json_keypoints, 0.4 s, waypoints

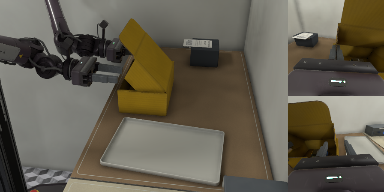R 332 -65 132, 97 -24 -6, -24 -97 1, 54. L 432 129 116, 97 -23 -6, -22 -97 3, 2. Base. Camera 336 -977 593, 7 86 -51, 100 -9 -1
{"right": {"points": [216.2, -36.4, 139.5, 341.3, -28.9, 131.4, 323.6, -101.0, 132.4]}, "left": {"points": [314.9, 155.8, 123.4, 429.1, 117.9, 116.8, 434.1, 139.6, 116.2]}, "base": [0.0, 0.0, 0.000]}

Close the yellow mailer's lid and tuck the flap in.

{"right": {"points": [199.6, -98.2, 203.7, 319.5, -68.1, 181.8, 317.5, -140.8, 196.9]}, "left": {"points": [315.1, 154.2, 123.2, 429.3, 115.9, 117.1, 434.6, 138.9, 116.4]}, "base": [0.1, 0.2, 0.000]}
